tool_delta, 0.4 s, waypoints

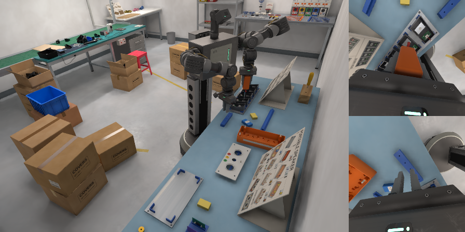R 297 825 1220, 0 100 0, -53 0 85, 18. L 478 742 1431, 1 100 0, -100 1 9, 42. Base. Camera 931, -3 57 82, 100 6 0

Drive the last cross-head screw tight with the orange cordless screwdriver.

R500500500 L516508456499501499490 B500500500
